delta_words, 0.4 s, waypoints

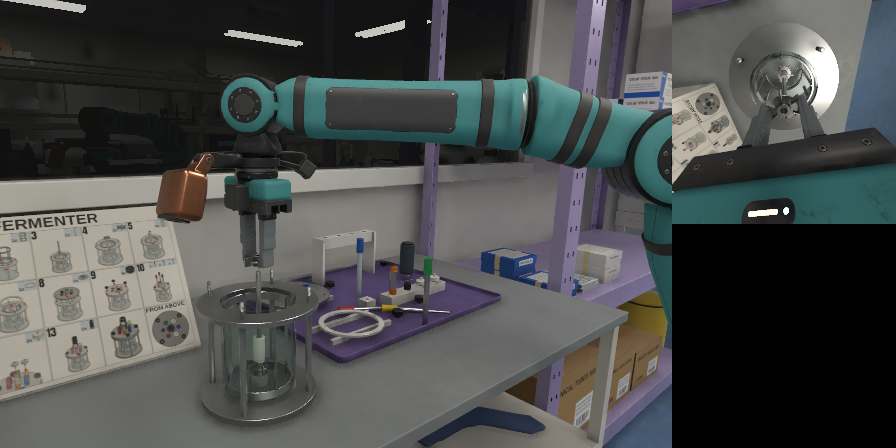R -117 182 683, 0 100 0, 70 0 -72, 36. Base. Camera 1212, 0 19 98, 100 -2 0

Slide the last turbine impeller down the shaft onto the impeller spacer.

R down 6 close 36 B500500500
